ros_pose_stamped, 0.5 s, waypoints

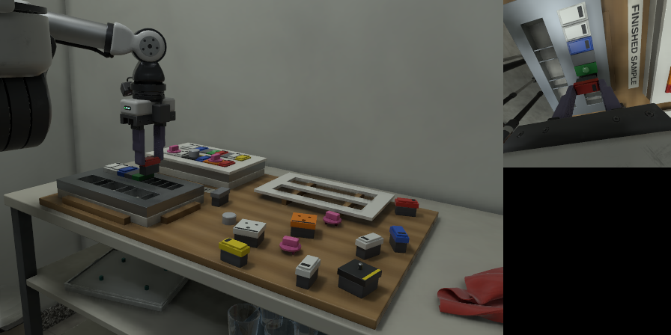R 590 192 108, -1 0 -100, 99 16 -1, 44. Base. Camera 70 -532 339, 73 62 -27, 66 -75 5
pose: {position: {x: 0.5901, y: 0.1916, z: 0.1080}, orientation: {x: -0.648, y: -0.762, z: 0.004, w: 0.001}}
gripper: {position: 0.0436}
base: {forward: 0.0000, left: 0.0000, turn_left: 0.000}

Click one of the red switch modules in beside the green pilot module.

pose: {position: {x: 0.5924, y: 0.1919, z: 0.0957}, orientation: {x: -0.649, y: -0.761, z: 0.004, w: 0.001}}
gripper: {position: 0.0336}
base: {forward: 0.0002, left: 0.0000, turn_left: 0.000}
